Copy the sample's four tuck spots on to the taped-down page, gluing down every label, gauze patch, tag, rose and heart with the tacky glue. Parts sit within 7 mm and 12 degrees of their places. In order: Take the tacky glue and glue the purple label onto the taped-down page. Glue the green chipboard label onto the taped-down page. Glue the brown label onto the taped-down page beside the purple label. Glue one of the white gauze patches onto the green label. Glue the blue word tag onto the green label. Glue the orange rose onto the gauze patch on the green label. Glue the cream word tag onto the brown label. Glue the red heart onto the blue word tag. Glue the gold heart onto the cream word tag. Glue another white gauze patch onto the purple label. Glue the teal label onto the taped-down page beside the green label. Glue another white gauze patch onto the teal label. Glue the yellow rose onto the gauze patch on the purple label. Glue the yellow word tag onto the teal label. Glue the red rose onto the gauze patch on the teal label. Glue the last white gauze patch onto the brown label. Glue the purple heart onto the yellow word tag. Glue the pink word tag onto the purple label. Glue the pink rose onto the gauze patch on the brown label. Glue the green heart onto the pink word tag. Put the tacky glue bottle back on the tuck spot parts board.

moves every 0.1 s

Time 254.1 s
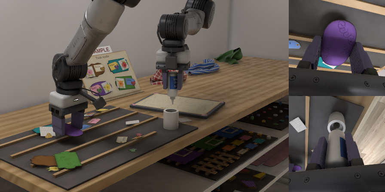C515 R522574563500600500598500478031e550523640 L446596530491599508438500422055e489494480

R528499548e519503550
R531502555
R531503556 L500500500
R531505555
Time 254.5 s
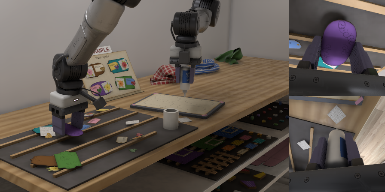C515 R534574584500600500598500478031e559524662 L446596530491599508438500422055e488494480

R532506555
R531509555
R530512554e527480550
R529517551e525479544
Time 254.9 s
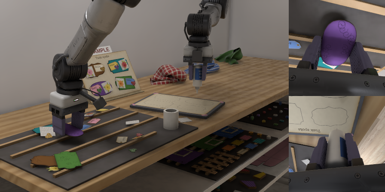C515 R546577607500600500598500478031e571517683 L447596530491599508438500422055e488494480

R527521546e523480536
R519522531
R510520517
R502517505
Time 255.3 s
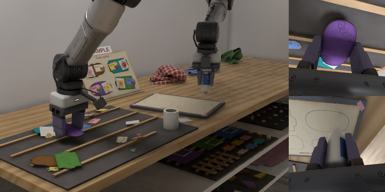C515 R554586620500600500598500478031e578512693 L447596530491599508438500422055e489494480

R501515501
R500509500
R499502500
R498493501
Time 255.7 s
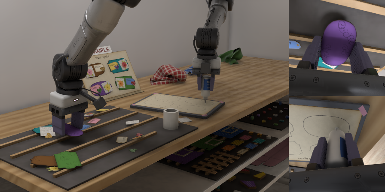C515 R554590621500600500598500478031e578512692 L446596530491599508438500422055e489494480

R494488503 L501499501500501500500
R481490511 L505497505499505500500
R470497517 L511495510499510500500
R475507515 L516494516498514501500
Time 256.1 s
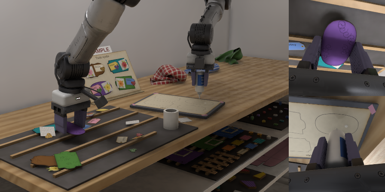C515 R548587625500600500598500478031e575511696 L448595532491599508433500426055e488494480

R489512506 L522494519498518501500
R499509500 L528494524498522500500
R500502500 L531495528497526501500
R498493501 L533496532497528501500
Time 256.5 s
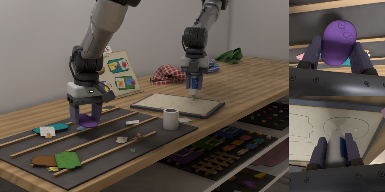C515 R545590626500600500598500478031e573511695 L459592541492599506414496449055e489494481

R495488503 L535497532498528500500
R481489510e486494509 L534498531498527500500
R465493517 L534498531497527501500
R456498522 L534498532498527501500
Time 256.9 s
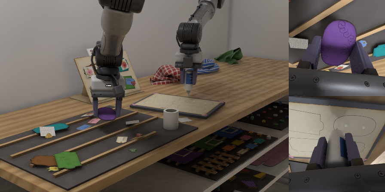C515 R537586630500600500598500478031e569509699 L473591554493600506401494487055e489499485

R459503520 L534499531498528500500
R473510513 L534500530498528500500
R489512505 L534500531498527500500
R499509500 L535500531498527500500
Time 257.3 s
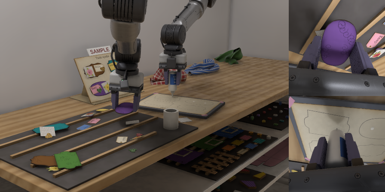C515 R526589635500600500598500478031e562508699 L487591567495600505404494526055e490506493

R500502500 L534500531498527500500
R498493502 L533500531498528500500
R495488505 L534500531498528500500
R483491513 L535501531498528500500
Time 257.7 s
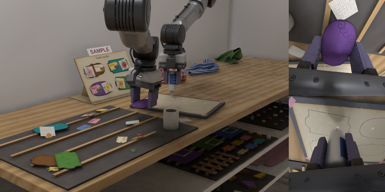C515 R525587636500600500598500478031e562507700 L501591579496600504421495561055e491513503

R471498520 L534502531498527500500
R476506515 L533501531498527500500
R489510506 L534501531499527500500
R500509500 L535502530499528499500
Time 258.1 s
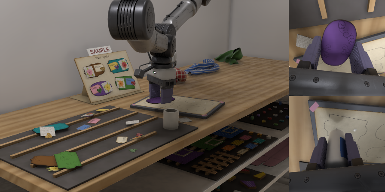C515 R517589641500600500598500478031e558506702 L515592592497600503451496587055e492519517

R501503500 L535503531499528499500
R500494501 L533503532498527500500
R501487501 L534503531499527500500
R502479502 L534504530499527499500
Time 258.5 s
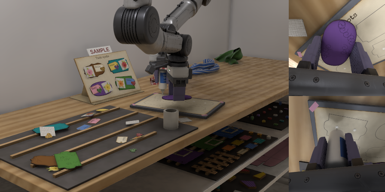C515 R517587642500600500598500478031e558505702 L529593605498600502488498599055e495524533

R505471505e503488515 L533505530499527499500
R515460515e513479526 L533506530499527499500
R528454528 L531507529499526499500
R539458539 L527508525499522499500
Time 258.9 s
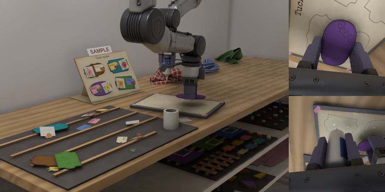C515 R523572647500600500598500478031e564497712 L542596617499600501526500597055e499526551

R545468544 L522509520500519499500
R549478548 L515509514500515499500
R551485550 L511509509500511499500
R551492550 L506509505
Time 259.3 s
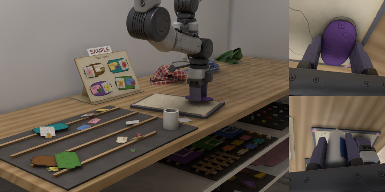C515 R542562667500600500598500478031e587479724 L549599623500600500547500588055e503525561

R547497546 L502508501500502500500
R536502535 L499507499
R523505522 L499504499
R511504510 L499502500
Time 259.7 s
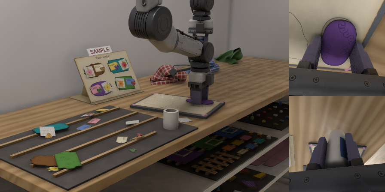C515 R557562681500600500598500478031e602465726 L549602624500600500549500587055e504525563

R504502504
hold
hold
L500500500500500500510
L500500500500500500509
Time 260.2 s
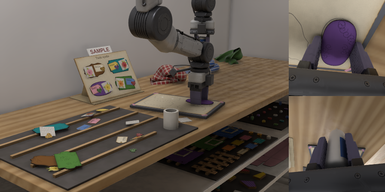C515 R558563682500600500598500478031e603464726 L549602624500600500548500587055e504525563

hold
hold
hold
hold
L500499500
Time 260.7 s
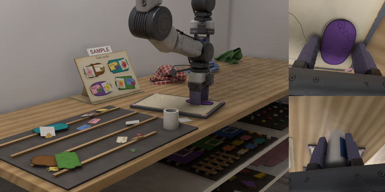C515 R558563682500600500598500478031e603464726 L549602624500600500548500587064e504525563

L500494500
L499488499
L495483494500502500500
L489480485500503500500
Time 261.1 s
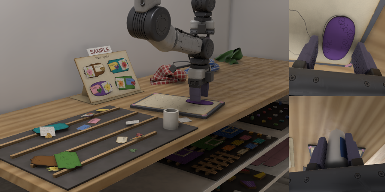C515 R558563682500600500598500478031e603464726 L549598623500600500549500587064e502525561

L477480469500506500500
L467481454500508500500
L459485445500509501500
L458488443500509501500
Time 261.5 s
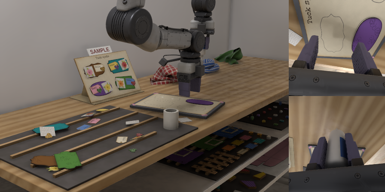C515 R558563682500600500598500478031e603464726 L537590607500600500558499582064e487525545

L458491443500509500500
L458493443500509500500
L457495443500509500500e460474449
L458496443500509500500
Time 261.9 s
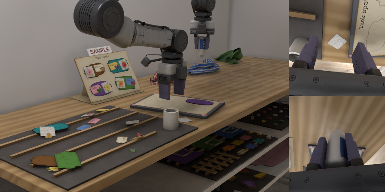C515 R558563682500600500598500478031e603464726 L520587584500600501567499574064e469516524

L458497442500509500500
L458498443500509500500
L457499444500509500500
L459500443500509500500
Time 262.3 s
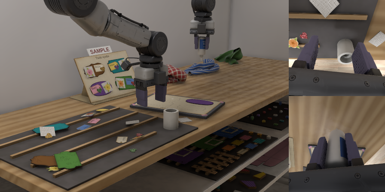C515 R558563682500600500598500478031e603464726 L503586561500600501576499565064e455501506

L458500443500508501500
L458501443500508501500
L458502444500509500500
L458502444500509500500
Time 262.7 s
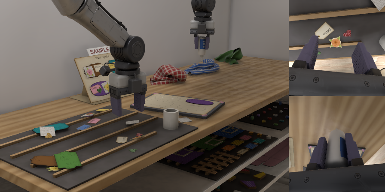C515 R558563682500600500598500478031e603464726 L486586537500600501584499555064e447483493

L458503444500509500500
L459505444500509500500
L459507444500509500500
L459508444500508501500
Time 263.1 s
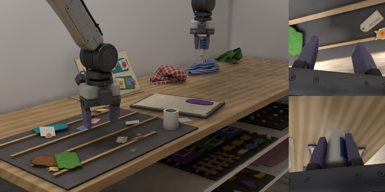C515 R558563682500600500598500478031e603464726 L469588514500600502590499544064e444470485

L460511445500508501500
L463514450500508500500
L473515464500506500500
L484514479500504500500
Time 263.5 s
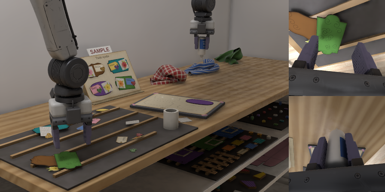C515 R558563682500600500598500478031e603464726 L454593494500600502594500534064e444467483

L495510491500502500500
hold
hold
hold
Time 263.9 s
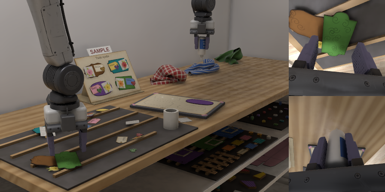C515 R558563682500600500598500478031e603464726 L453596492500600502595500532064e445469484

L500505499
L500510497
L501513498
L501513500
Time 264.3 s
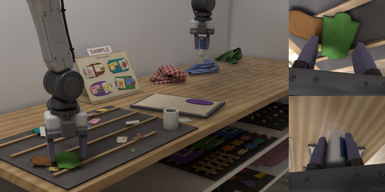C515 R558563682500600500598500478031e603464726 L453600491500600502595500532064e446472485

L500510500
L500507500
L499503500
hold
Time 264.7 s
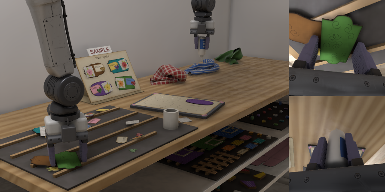C515 R558563682500600500598500478031e603464726 L453602491500600502595500532064e447475486

hold
L500500500500500500496
hold
hold
L500501500500500500496
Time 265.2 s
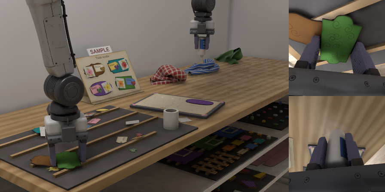C515 R558563682500600500598500478031e603464726 L453602491500600502595500532058e447475486

hold
L500500500500500500496
hold
L500500500500500500496
L500498500
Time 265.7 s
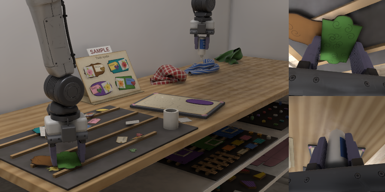C515 R558563682500600500598500478031e603464726 L453602491500600502595500532056e447475486

L500493500
L500487500
L499481500
L500483500
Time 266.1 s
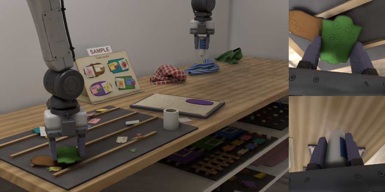C515 R558563682500600500598500478031e603464726 L453598492500600502595500532055e445470484

hold
L501498500
hold
hold
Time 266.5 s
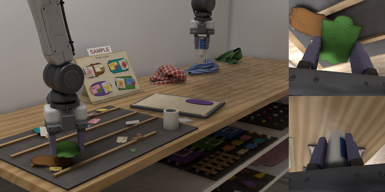C515 R558563682500600500598500478031e603464726 L453595491500600502595500532055e445468483

hold
hold
Le495499504
L502498505500496500500
L506495516500488500500
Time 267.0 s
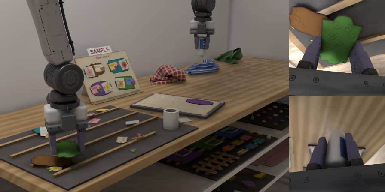C515 R558563682500600500598500478031e603464726 L453595492499600502594500534055e444468484

L514493531500476500500
L523493551500464499500
L529494564500455499500
L532496569500451499500
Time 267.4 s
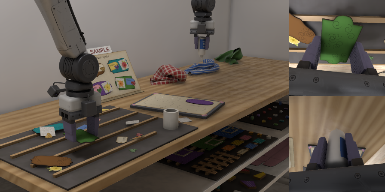C515 R558563682500600500598500478031e603464726 L461592510499600501569499572055e443470486

L533497568500450499500
L532498568500450499500
L531499568500451499500
L531500568500451500500
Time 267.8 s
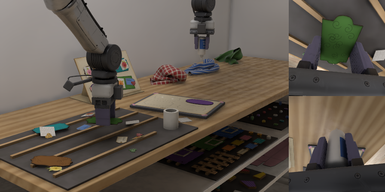C515 R558563682500600500598500478031e603464726 L474591538500600501505499600055e448483491

L532500569501450500500
L532500569501450500500
L531501568500451499500
L531502568500451499500
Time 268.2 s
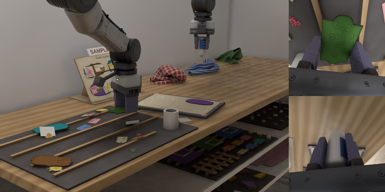C515 R558563682500600500598500478031e603464726 L487591566500600501439499579055e461502501

L531502568500451500500
L532502568500450500500
L532503569500450500500
L531504568500450500500
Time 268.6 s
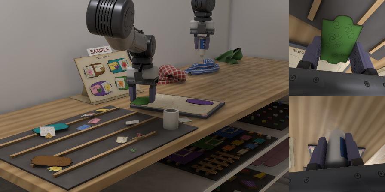C515 R558563682500600500598500478031e603464726 L500592594500600501402500521055e482519519

L531505568500451500500e559522557
L531506567500451500500e558515561
L530507567500451500500e557507564
L531510565500452500500e553500566
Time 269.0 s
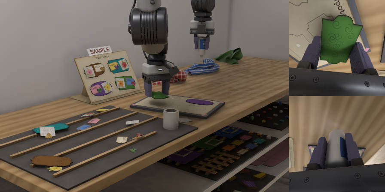C515 R558563682500600500598500478031e603464726 L512595621500600500412500453055e506525543

L526512556500458500500e536495560
L517513539500469501500e520494545
L508512520501482501500e508495527
L504511507501492500500e500498512
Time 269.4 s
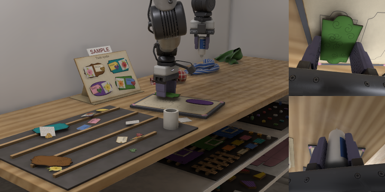C515 R558563682500600500598500478031e603464726 L520600639500600500442499419055e517523563

L501508501e494501505
L499506500e491502502
Le492501502
L500501500
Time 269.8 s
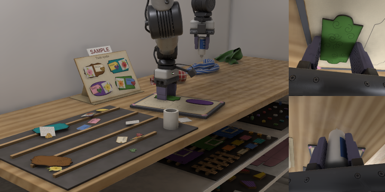C515 R558563682500600500598500478031e603464726 L520603639500600500444500417055e514523564

hold
hold
L500500500500500500510
L500500500500500500508
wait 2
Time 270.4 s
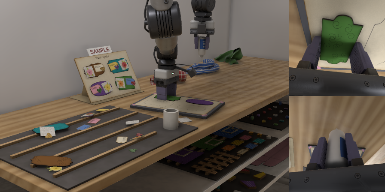C515 R558563682500600500598500478031e603464726 L520603639500600500444500417060e514523565

hold
hold
R499500494 L500498500
R497500482e491510500 L500492500
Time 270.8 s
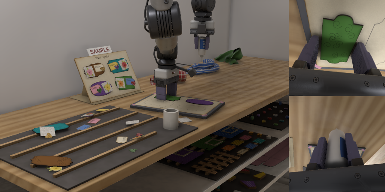C515 R558563681500600500598500478031e602464726 L520602639500600500444500417063e514523564

R494502464 L498487496500502500500
R490504445 L493485487500508500500
R489506430 L486486472500515500500
R488508426 L477487455500524501500
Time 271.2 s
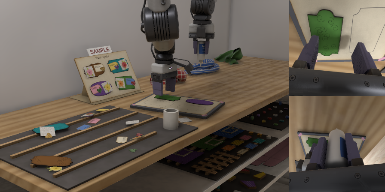C515 R554564658500600500598500478031e594479722 L517596632500600500432500426063e512525556

R488510427e466560465 L470489443500529501500
R488512427e465558458 L466492438500532501500e453497437
R488514428 L466494437500532501500e449490440
R489518429 L466496437500532501500
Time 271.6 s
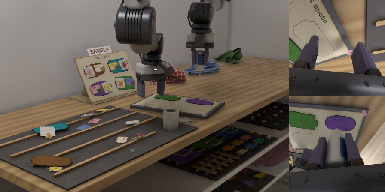C515 R549570628500600500598500478031e580503705 L504592607498600501407499463063e494524532

R490525433 L467497437500532501500
R491533439 L467497437500532501500
R493535452 L467497438500532501500
R496531472 L467498439500531501500
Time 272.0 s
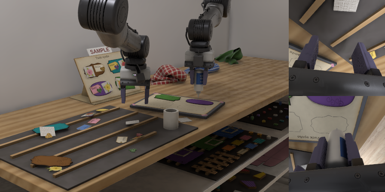C515 R546583605500600500598500478031e572518683 L490591581498600502400497508063e475513510

R498524490 L467499439500531501500
R500519499 L468500438500532501500
R500513501 L467500438499532501500
R500506500 L467500438499531501500
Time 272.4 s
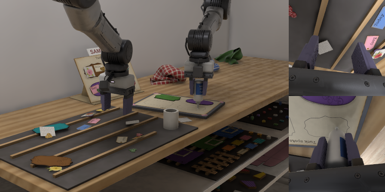C515 R546590604500600500598500478031e571519678 L477591556497600503414496550063e460496495

R499498501 L467500439500531502500
R497491501e495499504 L467501438500531502500
R489489505 L467501437499532502500
R474493512 L467502438499532502500
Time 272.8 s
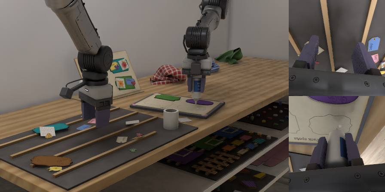C515 R543587606500600500598500478031e570519679 L463591531496600504444495583063e451480486

R469501513 L467503439499531502500
R479509508 L467504438499531502500
R494511502 L468505439499531502500
R500507500 L470506439499531502500
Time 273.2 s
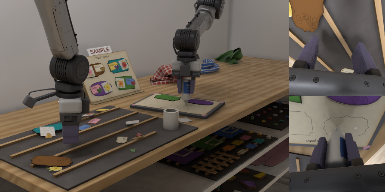C515 R536590608500600500598500478031e565519680 L450593505495600505486494599063e447469482

R500499501 L473508449499526502500
R500491503 L480509464499519501500
R502488504 L490509480500511500500
L496505493500505500500
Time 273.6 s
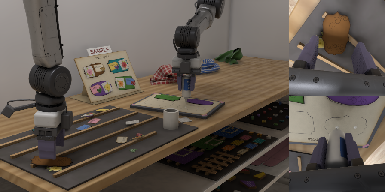C515 R536587609500600500598500478031e566518682 L443597492496600506510494599063e447469482

hold
hold
hold
R508497516500500500504 L500505500499499501500
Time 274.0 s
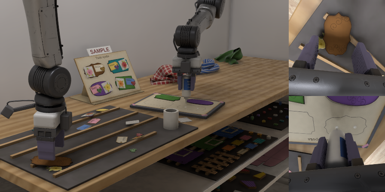C515 R536587609500600500598500478031e566518682 L443597492495600505510495599063e447469482

R515495533 L499509501
R520498544 L500513503
R518502539e516482531 L500513502
R511503523 L499509499
